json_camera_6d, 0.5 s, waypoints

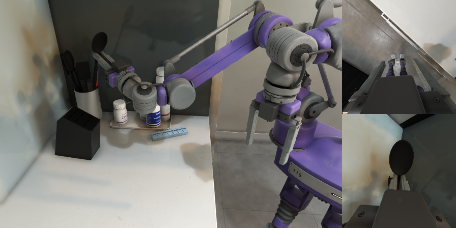R -232 -190 852, -66 -61 43, 74 -43 52, 9. L 222 81 620, 0 85 53, -65 -40 64, 80. Camera 621, 0 -85 -53
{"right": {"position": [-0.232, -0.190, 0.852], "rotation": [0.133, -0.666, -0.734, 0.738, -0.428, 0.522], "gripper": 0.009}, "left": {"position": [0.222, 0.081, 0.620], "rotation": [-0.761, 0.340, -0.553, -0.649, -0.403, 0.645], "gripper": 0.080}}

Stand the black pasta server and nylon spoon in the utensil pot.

{"right": {"position": [-0.261, -0.189, 0.895], "rotation": [0.121, -0.674, -0.729, 0.736, -0.431, 0.522], "gripper": 0.000}, "left": {"position": [0.222, 0.081, 0.620], "rotation": [-0.761, 0.340, -0.553, -0.649, -0.403, 0.645], "gripper": 0.080}}
